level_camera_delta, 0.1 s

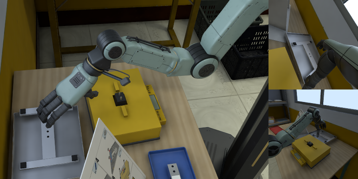R -135 835 657, -18 97 16, -72 -2 -70, 115, tips 19 -37 131, 27 150 132, 5 151 132, -17 151 128. Base. Camera 951, 6 74 67, 100 -8 0

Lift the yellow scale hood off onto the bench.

R522496513502483501500t500499500i500500500m500500500r500500500 B500500500
